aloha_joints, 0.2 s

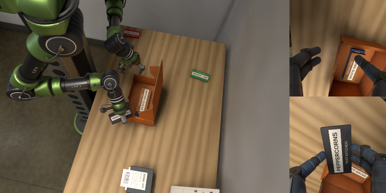R joints -18 -45 138 -39 -81 -106, 218 -247 146, 0 -1 -100, -59 80 -1, 48, tips 0 -31 144, 12 33 146, -12 33 146. L joints -74 -23 126 -39 -93 -106, 215 6 139, 0 -1 -100, 100 10 0, 69, tips 0 44 145, 12 -42 146, -12 -42 146. Torso joints 719. Base. Camera 388 -615 1200, -6 42 -91, 98 21 2
[-1.284, -0.402, 2.203, -0.682, -1.622, -1.857, 0.55, 0.000, 0.044, 0.145, 0.012, -0.042, 0.146, -0.012, -0.042, 0.146, -0.322, -0.791, 2.408, -0.677, -1.413, -1.850, 0.38, 0.000, -0.031, 0.144, 0.012, 0.033, 0.146, -0.012, 0.033, 0.146, 0.719, 0.000, 0.000, 0.000]

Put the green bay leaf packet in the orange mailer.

[-1.131, -0.539, 2.280, -0.685, -1.601, -1.803, 0.56, 0.000, 0.044, 0.145, 0.012, -0.044, 0.146, -0.012, -0.043, 0.146, -0.683, -0.766, 2.393, -0.661, -1.390, -1.888, 0.26, 0.000, -0.004, 0.134, 0.012, 0.008, 0.139, -0.012, 0.008, 0.139, 0.719, 0.000, 0.000, 0.000]
